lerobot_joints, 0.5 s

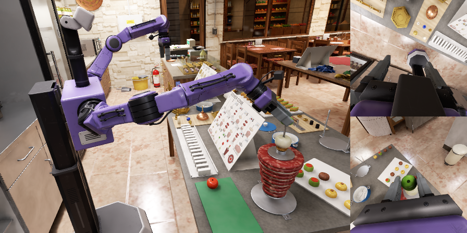R joints 128 56 54 63 50 75 33, 669 -601 363, 54 -54 -64, -70 -71 0, 41. L joints 146 11 7 44 32 -127 42, 577 318 457, 0 0 -100, 0 -100 0, 94. Torso joints 696. Base. Camera 85 -1065 693, 33 85 -42, 92 -39 -6
{"right_j1.pos": 128.2, "right_j2.pos": 55.9, "right_j3.pos": 53.9, "right_j4.pos": 63.4, "right_j5.pos": 50.1, "right_j6.pos": 74.6, "right_j7.pos": 33.0, "right_grip.pos": 44, "left_j1.pos": 145.5, "left_j2.pos": 10.7, "left_j3.pos": 7.2, "left_j4.pos": 44.3, "left_j5.pos": 31.9, "left_j6.pos": -127.0, "left_j7.pos": 42.4, "left_grip.pos": 100, "t1.pos": 696.1, "forward.pos": 0.0, "left.pos": 0.0, "turn_left.pos": 0.0}

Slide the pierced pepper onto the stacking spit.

{"right_j1.pos": 124.6, "right_j2.pos": 58.6, "right_j3.pos": 52.8, "right_j4.pos": 67.9, "right_j5.pos": 47.6, "right_j6.pos": 70.4, "right_j7.pos": 40.0, "right_grip.pos": 59, "left_j1.pos": 145.6, "left_j2.pos": 10.7, "left_j3.pos": 7.2, "left_j4.pos": 44.4, "left_j5.pos": 31.9, "left_j6.pos": -127.0, "left_j7.pos": 42.4, "left_grip.pos": 100, "t1.pos": 696.1, "forward.pos": -0.1, "left.pos": 0.0, "turn_left.pos": 0.0}
